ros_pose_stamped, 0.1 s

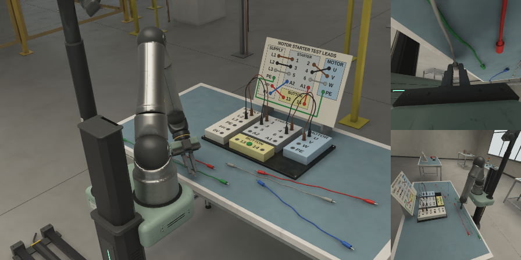R 281 85 876, -28 -63 -73, 91 -41 0, 12. Base. Camera -710 -1002 1888, 60 63 -49, 70 -71 -7
pose: {position: {x: 0.2813, y: 0.0854, z: 0.8758}, orientation: {x: 0.779, y: 0.506, z: -0.310, w: 0.201}}
gripper: {position: 0.0119}
base: {forward: 0.0000, left: 0.0000, turn_left: 0.000}

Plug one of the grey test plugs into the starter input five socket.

pose: {position: {x: 0.3064, y: 0.0761, z: 0.9152}, orientation: {x: 0.798, y: 0.511, z: -0.268, w: 0.172}}
gripper: {position: 0.0000}
base: {forward: 0.0000, left: 0.0001, turn_left: 0.000}
